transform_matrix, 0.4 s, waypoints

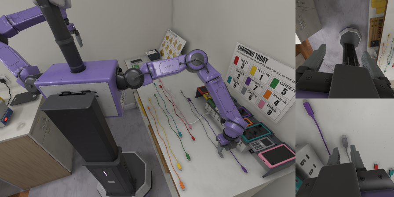R -113 -690 59, 0 0 -100, -22 98 0, 30. L 388 173 488, 0 0 -100, 0 -100 0, 94. Base. Camera -519 -354 828, 73 7 -67, 2 -100 -9
right matrix: -0.976 -0.220 -0.004 -0.113 -0.220 0.976 0.000 -0.690 0.004 0.001 -1.000 0.059; gripper: 0.030
left matrix: 1.000 0.002 0.000 0.388 0.002 -1.000 -0.001 0.173 0.000 0.001 -1.000 0.488; gripper: 0.094
base: 0.000 0.000 0.000

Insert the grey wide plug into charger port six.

right matrix: -0.974 -0.228 -0.004 -0.113 -0.228 0.974 0.001 -0.688 0.003 0.001 -1.000 0.014; gripper: 0.025
left matrix: 1.000 0.001 0.001 0.388 0.001 -1.000 -0.001 0.173 0.001 0.001 -1.000 0.488
